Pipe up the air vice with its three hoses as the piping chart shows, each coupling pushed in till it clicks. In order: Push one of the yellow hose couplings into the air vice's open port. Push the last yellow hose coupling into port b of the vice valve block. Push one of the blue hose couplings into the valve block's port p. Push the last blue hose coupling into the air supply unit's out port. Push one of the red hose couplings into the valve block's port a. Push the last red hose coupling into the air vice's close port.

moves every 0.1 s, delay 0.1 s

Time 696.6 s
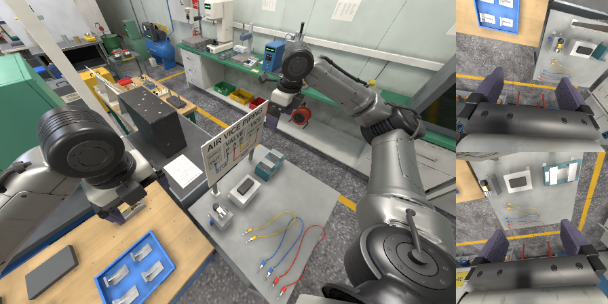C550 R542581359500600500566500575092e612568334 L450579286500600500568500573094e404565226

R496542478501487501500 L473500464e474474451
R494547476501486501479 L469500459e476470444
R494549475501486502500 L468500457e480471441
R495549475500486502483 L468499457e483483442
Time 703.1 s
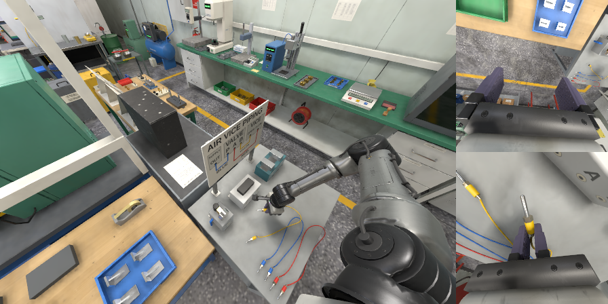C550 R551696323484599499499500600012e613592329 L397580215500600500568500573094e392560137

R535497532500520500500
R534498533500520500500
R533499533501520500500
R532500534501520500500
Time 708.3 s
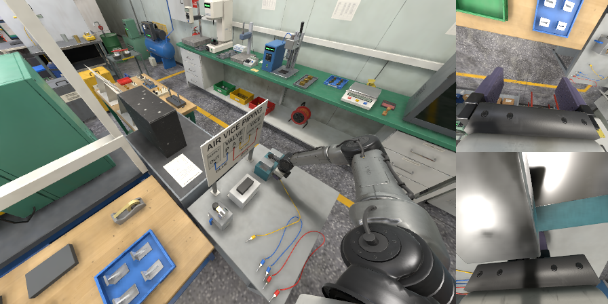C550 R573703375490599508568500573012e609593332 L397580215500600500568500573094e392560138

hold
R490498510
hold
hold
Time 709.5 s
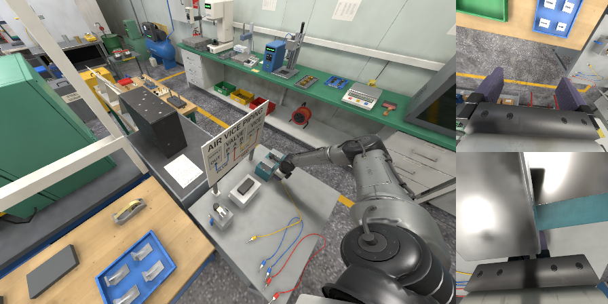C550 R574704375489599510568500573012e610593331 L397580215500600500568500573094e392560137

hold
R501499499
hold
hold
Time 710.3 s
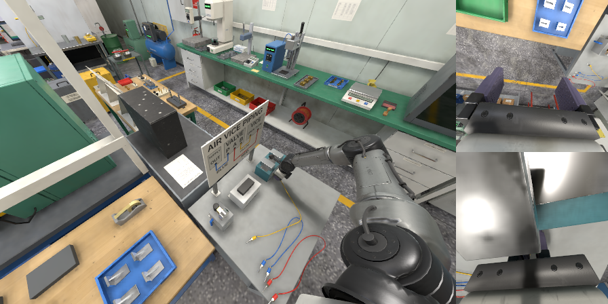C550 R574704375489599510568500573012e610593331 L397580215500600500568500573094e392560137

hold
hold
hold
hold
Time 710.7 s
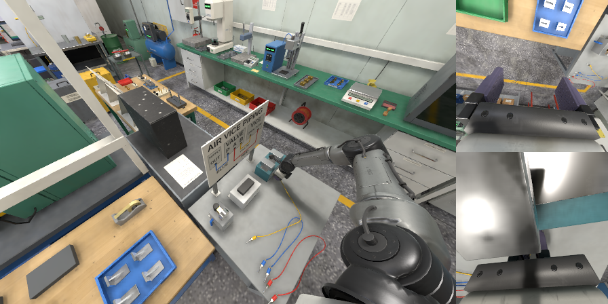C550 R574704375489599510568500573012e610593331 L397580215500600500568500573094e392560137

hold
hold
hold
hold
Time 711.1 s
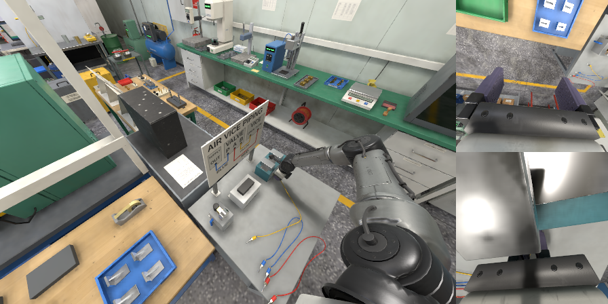C550 R574704375489599510568500573012e610593331 L397580215500600500568500573094e392560137

hold
hold
hold
hold
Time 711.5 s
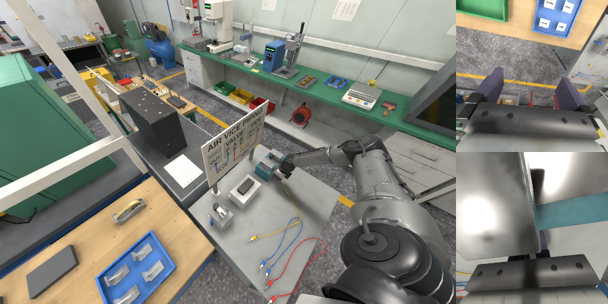C550 R574704375489599510568500573012e610593331 L397580215500600500568500573094e392560137

R502499499500500500520
hold
hold
hold
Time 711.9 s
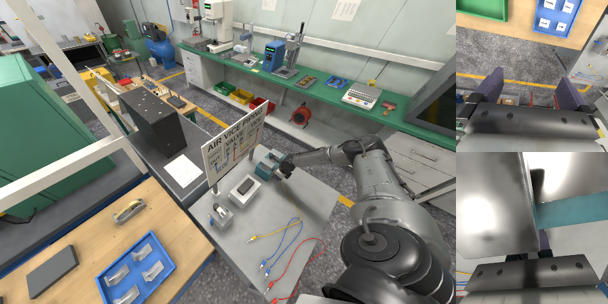C550 R574703375489599510569500573022e610593331 L397580215500600500568500573094e392560137

hold
hold
R500499499
R502495493
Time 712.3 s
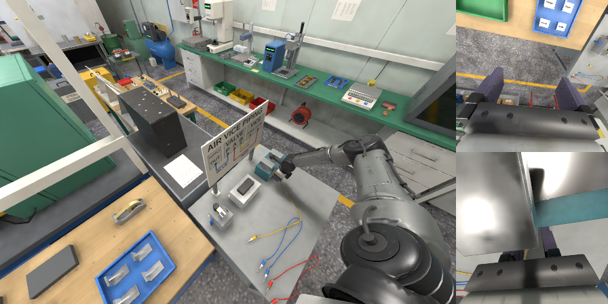C550 R574703375489599510568500573032e610593331 L397580215500600500568500573094e392560137

R504491485
R504489473500496500500
R501489462500491501500
R496490452500487501500
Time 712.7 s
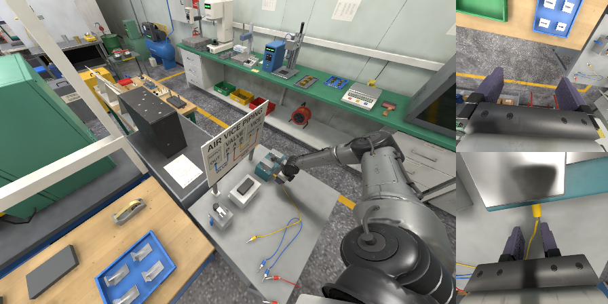C550 R575700367488599510566500575032e614588330 L397580215500600500568500573094e392560137

R494492447500485500500
R491494445500484500500
R490496444499484500500
R489497444499484500500
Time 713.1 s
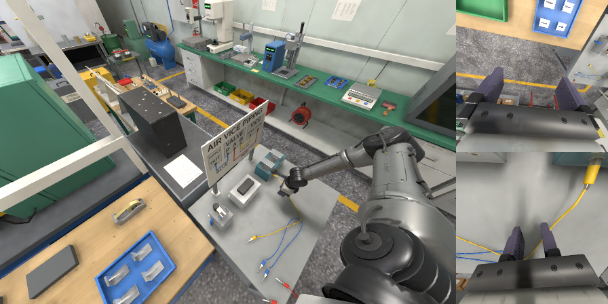C550 R573696345486599508548500588032e619581328 L397580215500600500568500573094e392560137

R488498445500484500500
R488499445500483500500
R487499445500483500500
R487500445500484500500
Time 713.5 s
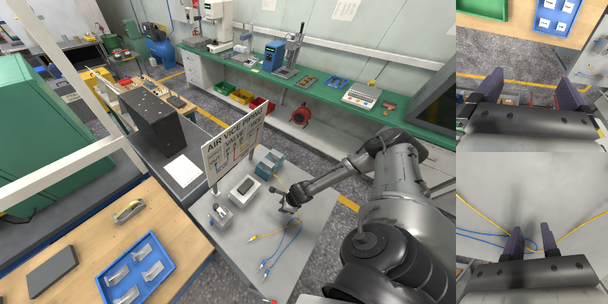C550 R568696322485599504527500596032e620582327 L397580215500600500568500573094e392560137

R487500445499485500500
R487501445499484500500
R486501445500484500500
R486502445500484500500e490531498
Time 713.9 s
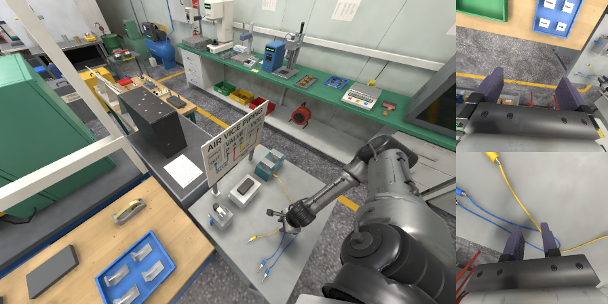C550 R563696300485599501504500600032e619589326 L397580215500600500568500573094e392560137

R486503445500484500500e488534497
R485503447500484501500e486537494
R486504445499484500500
R486504445499484500500
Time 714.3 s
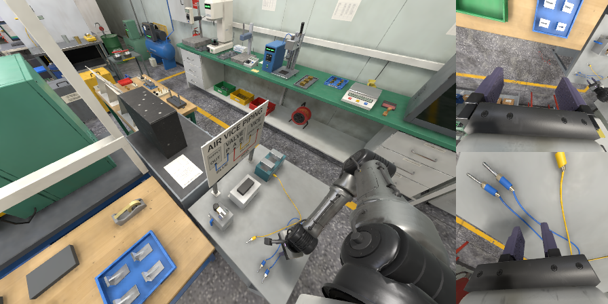C550 R557697277484599497481500598032e614603324 L397580215500600500568500573094e392560137

R485505446500484500500
R486506447500485500500
R486507450500485500500
R488507457500487500500e477538482
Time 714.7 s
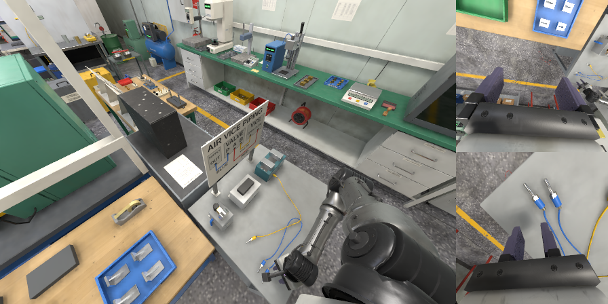C550 R551699255485599494460500592032e607621318 L397580215500600500568500573094e392560137

R490507465500490500500
R492507474500493500500
R495507480
R497507488
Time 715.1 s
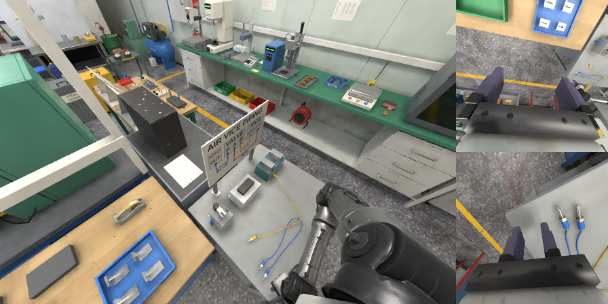C550 R547702242486599492448500585032e599634311 L397580215500600500568500573094e392560137

R499506494
R499503498
hold
R500500500
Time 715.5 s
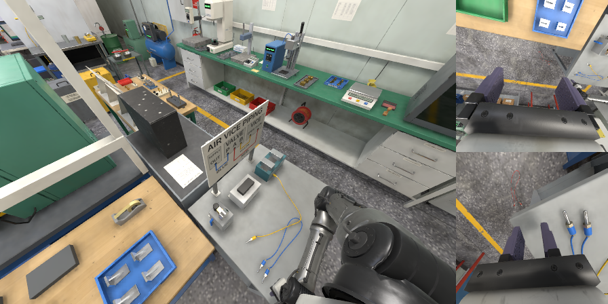C550 R546704239486599492448500585032e597637308 L397580215500600500568500573094e392560137

hold
hold
hold
hold
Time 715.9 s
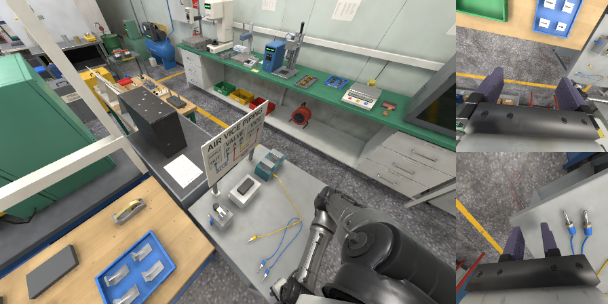C550 R546704239486599492448500585032e597637308 L397580215500600500568500573094e392560137

hold
hold
hold
hold
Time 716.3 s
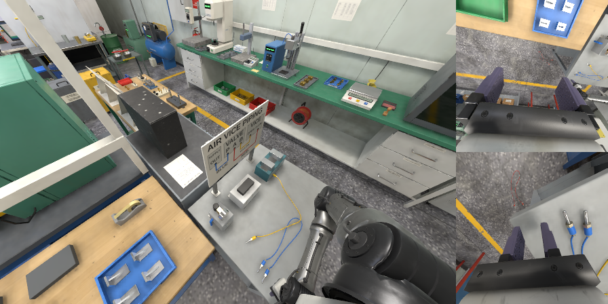C550 R546704239486599492448500585032e597637308 L397580215500600500568500573094e392560137

hold
hold
hold
hold
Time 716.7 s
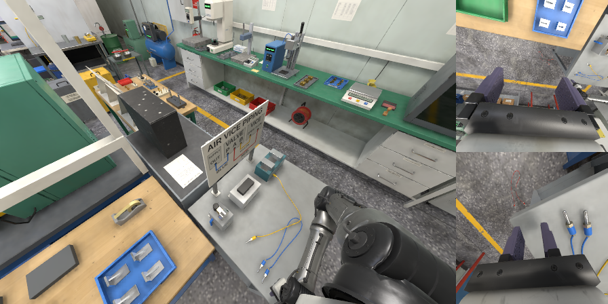C550 R546704239486599492448500585032e597637308 L397580215500600500568500573094e392560137

hold
hold
hold
hold
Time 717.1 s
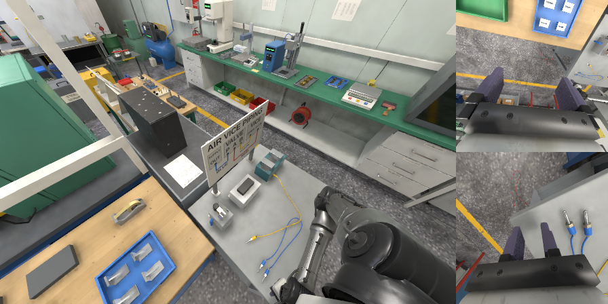C550 R546704239486599492448500585032e597637308 L397580215500600500568500573094e392560137

hold
hold
hold
hold
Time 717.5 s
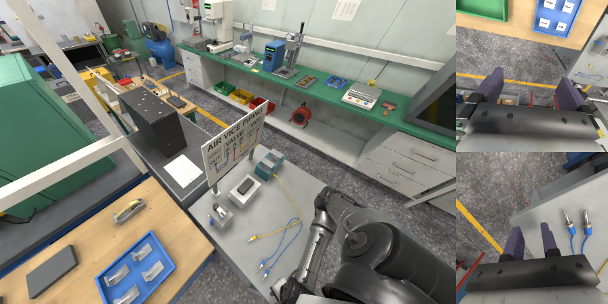C550 R546704239486599492448500585032e597637308 L397580215500600500568500573094e392560137

hold
hold
hold
hold
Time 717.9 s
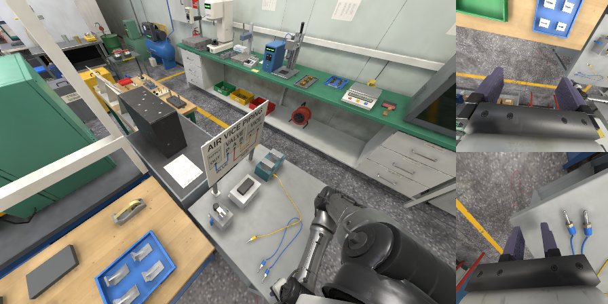C550 R546704239486599492448500585032e597637308 L397580215500600500568500573094e392560137

hold
hold
hold
hold
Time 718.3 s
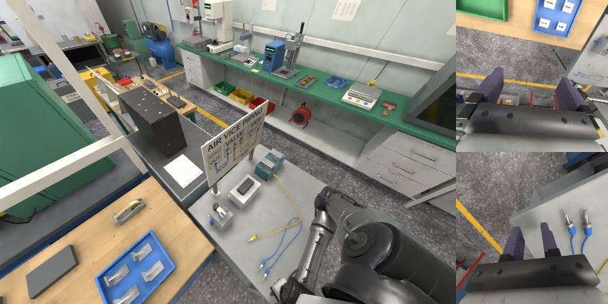C550 R546704239486599492448500585032e597637308 L397580215500600500568500573094e392560137

hold
hold
hold
hold
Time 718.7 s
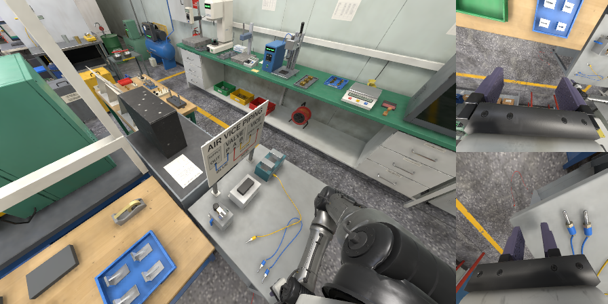C550 R546704239486599492448500585032e597637308 L397580215500600500568500573094e392560137

hold
hold
hold
hold
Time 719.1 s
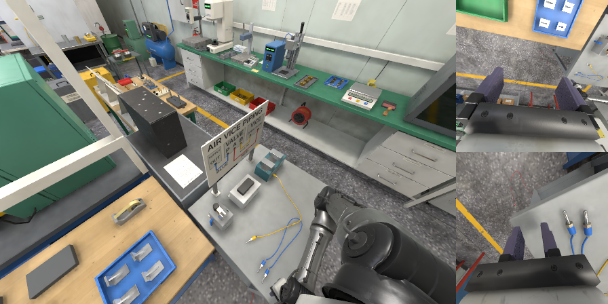C550 R546704239486599492448500585032e597637308 L397580215500600500568500573094e392560137

R500491500500500500540
R500483500500500500540
R500479500500500500540
R500481500500500500540
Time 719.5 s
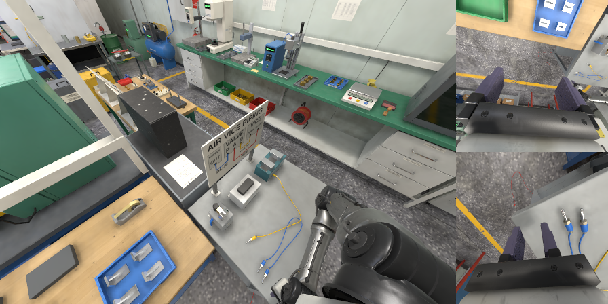C550 R546700239486599492448500585032e598637308 L397580215500600500568500573094e392560137

R500485500500500500540
R500491500500500500534
R500496500
hold
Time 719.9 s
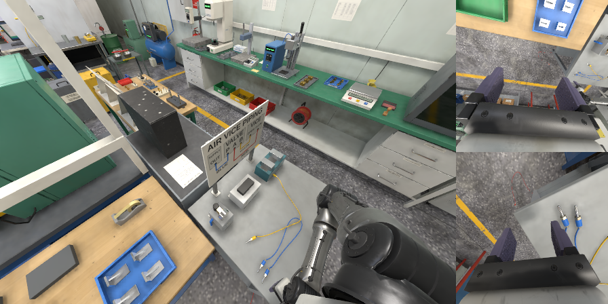C550 R546694239486599492448500585068e599636309 L397580215500600500568500573094e392560137

hold
hold
hold
hold
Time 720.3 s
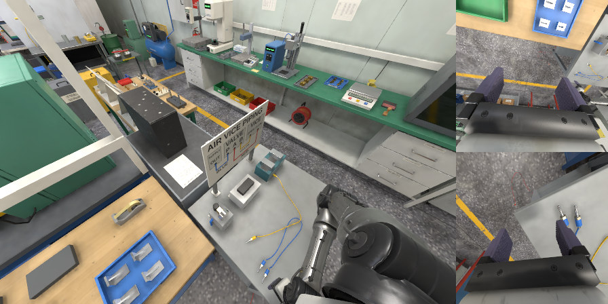C550 R546694239486599492448500585080e599636309 L397580215500600500568500573094e392560137

hold
hold
hold
hold
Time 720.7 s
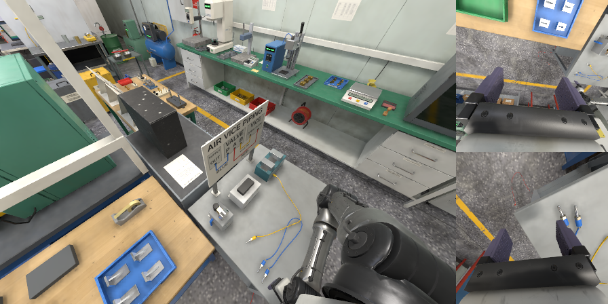C550 R546694239486599492448500585080e599636309 L397580215500600500568500573094e392560137

hold
hold
hold
hold
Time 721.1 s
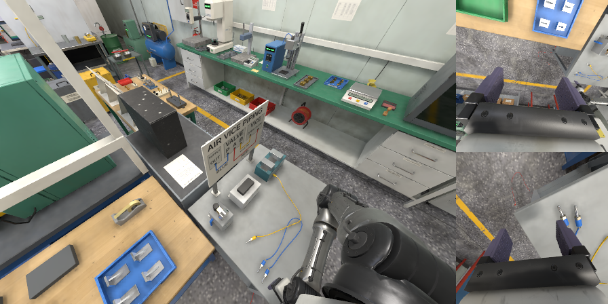C550 R546694239486599492448500585080e599636309 L397580215500600500568500573094e392560137

hold
hold
hold
hold
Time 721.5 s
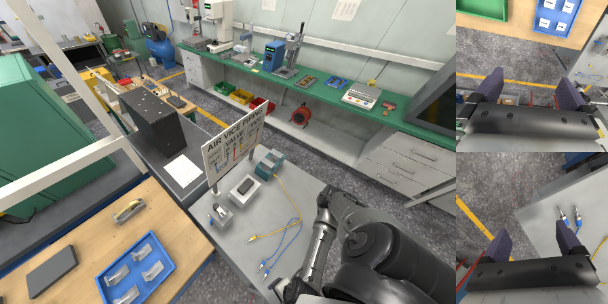C550 R546694239486599492448500585080e599636309 L397580215500600500568500573094e392560137

hold
hold
hold
hold
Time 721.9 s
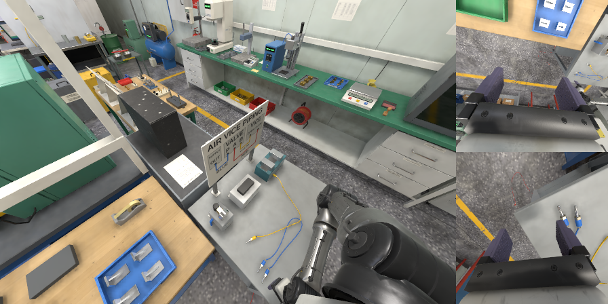C550 R546694239486599492448500585080e599636309 L397580215500600500568500573094e392560137

hold
hold
hold
hold
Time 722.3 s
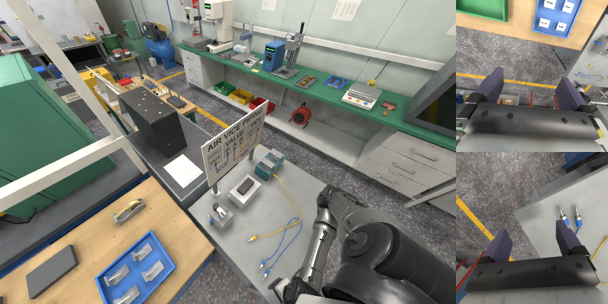C550 R546694239486599492448500585080e599636309 L397580215500600500568500573094e392560137

R502496498500503499495
R504492496500507499484
R505488493501511499500
R506485492501514499476
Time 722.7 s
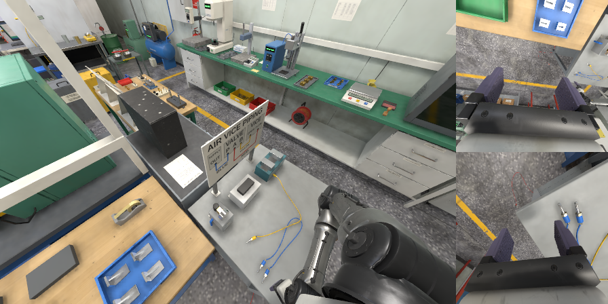C550 R547692238487599493453500589070e600636308 L397580215500600500568500573094e392560137

R504480492501516498500e506505488
R501477495501518498481e504506488
R497480498501516498500
R497489500500510499500
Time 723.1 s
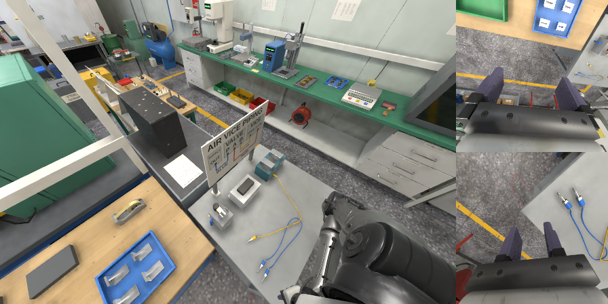C550 R548684236488599497475500597038e603638303 L397580215500600500568500573094e392560137

hold
R499500500500500500500
R500501500
hold
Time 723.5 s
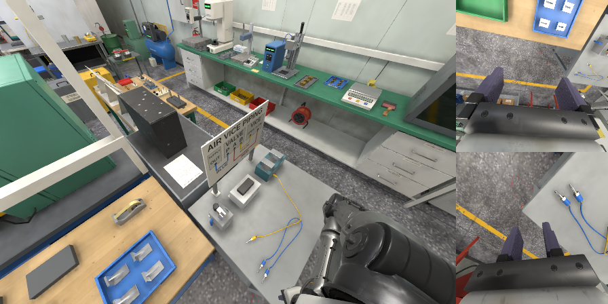C550 R548682235489599498481500598037e603639301 L397580215500600500568500573094e392560137

hold
hold
hold
hold
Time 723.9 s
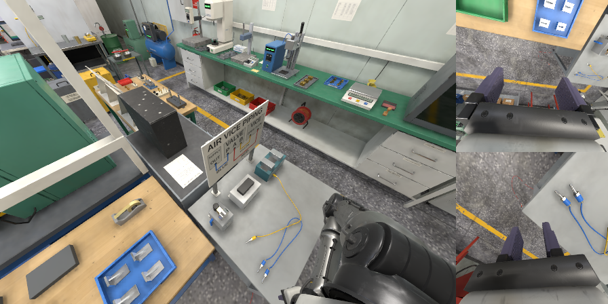C550 R548682236489599498481500598037e603639301 L397580215500600500568500573094e392560137

hold
hold
hold
hold
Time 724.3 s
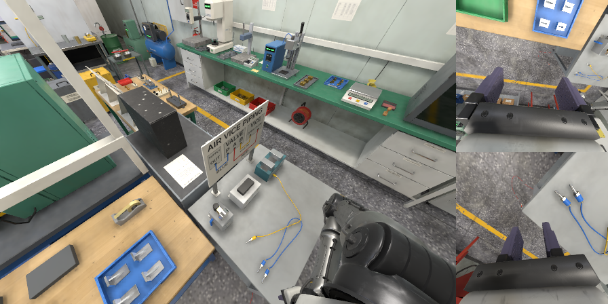C550 R548682236489599498480500598037e603639301 L397580215500600500568500573094e392560137

hold
hold
hold
hold
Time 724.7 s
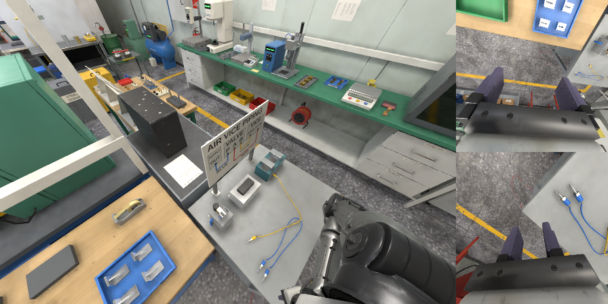C550 R548682236489599498480500598037e603639301 L397580215500600500568500573094e392560137

hold
hold
hold
hold
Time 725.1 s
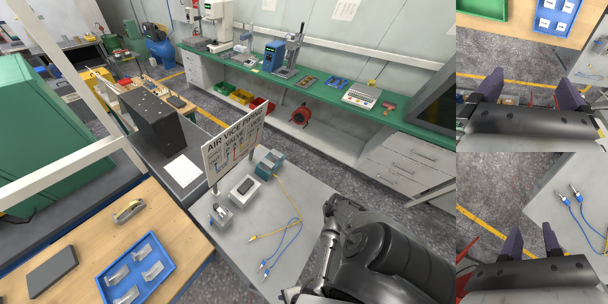C550 R548682236489599498480500598037e603639301 L397580215500600500568500573094e392560137

hold
hold
hold
hold
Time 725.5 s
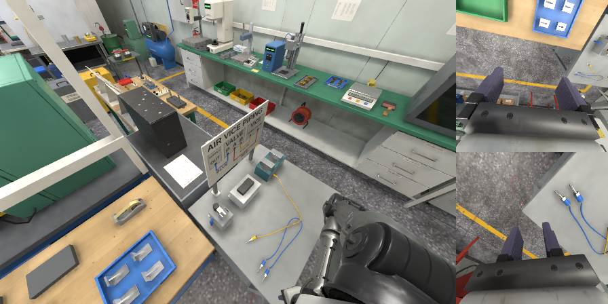C550 R548682236489599498480500598037e603639301 L397580215500600500568500573094e392560137

hold
hold
hold
hold
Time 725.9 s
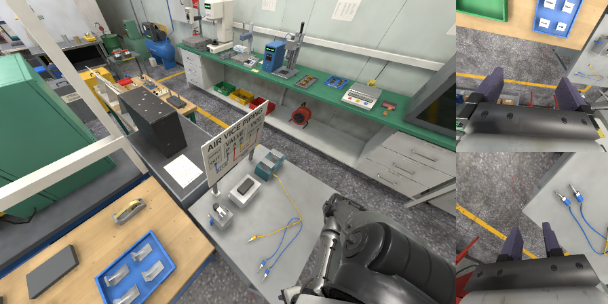C550 R548682236489599498480500598037e603639301 L397580215500600500568500573094e392560137

hold
R498502508500499500493
R495503517500498500500
R492505529500496500500
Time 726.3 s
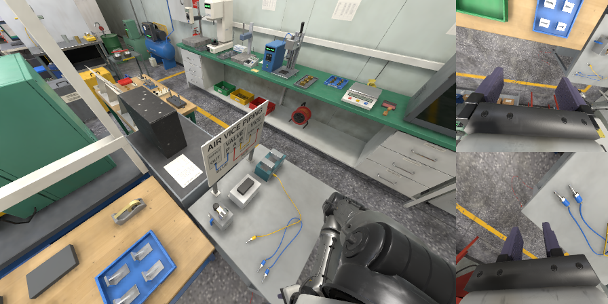C550 R547683237489599497480500598036e603638302 L397580215500600500568500573094e392560138

R490507535500495501500
R488509543500494501500
R487510548500493501500
R486511551500493501500
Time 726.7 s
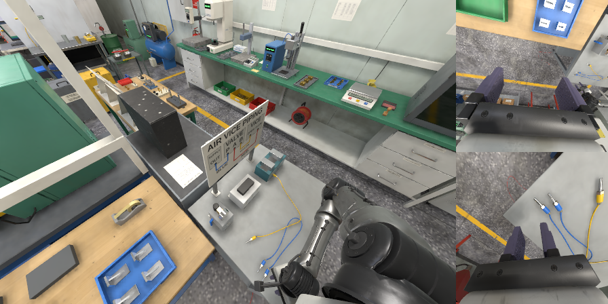C550 R543686253488599497472500596030e603630313 L397580215500600500568500573094e392560137

R486512551500493501504e497469528
R486511550499493501500
R486511550499493501500
R488514547500493501500
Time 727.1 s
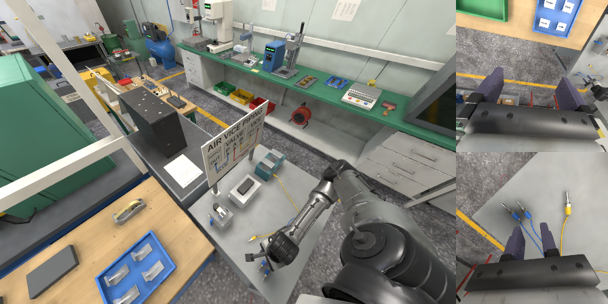C550 R537690274487599494463500593034e602617324 L397580215500600500568500573094e392560137

R489518542500494501497
R491520534500495501500
R493521526500495501500
R496519516500496500500
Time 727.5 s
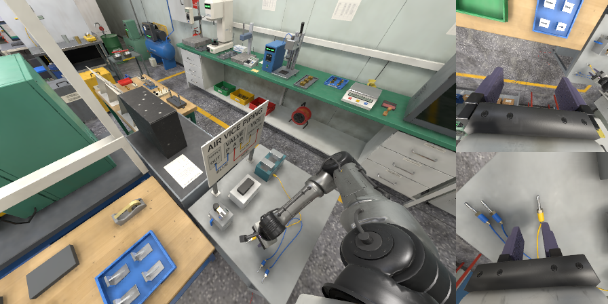C550 R533698290486599493455500589031e600612329 L397580215500600500568500573094e392560137

R498517509500498500500
R499512504500499500500
R500508501
R500504500
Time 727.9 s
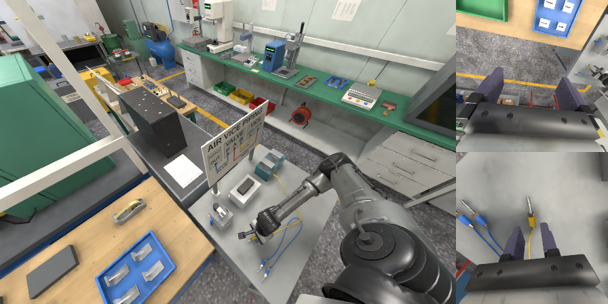C550 R532704293487599492452500588031e598613329 L397580215500600500568500573094e392560137

hold
hold
hold
hold
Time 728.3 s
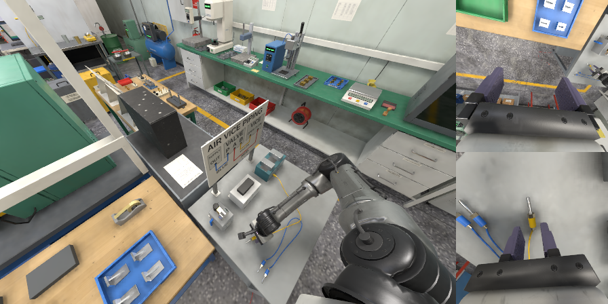C550 R532705293486599493452500588031e598614329 L397580215500600500568500573094e392560137

R500506501500501500500
R499512501500502500500
R499517500500502500500
R499517500500502500500
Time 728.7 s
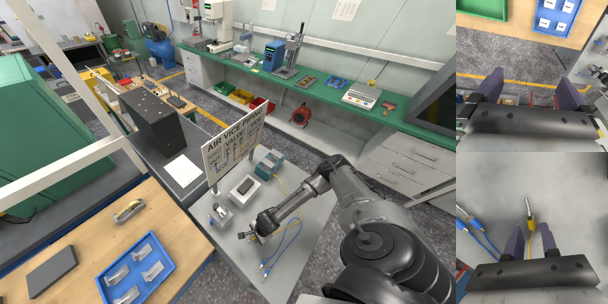C550 R532708294486599493454500589031e597615328 L397580215500600500568500573094e392560137

R500513500
R501508501
R501504501
R500502500
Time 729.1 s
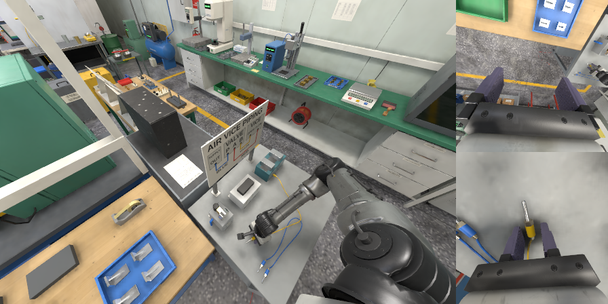C550 R532713294486599493455500589031e596618327 L397580215500600500568500573094e392560137

hold
R499500499500500500469
hold
hold
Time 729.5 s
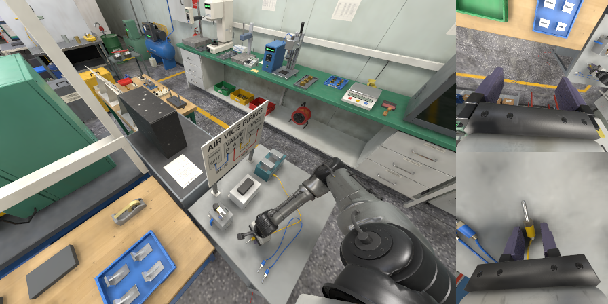C550 R532713294487599493455500589031e596618327 L397580215500600500568500573094e392560137

R500500500
hold
hold
hold
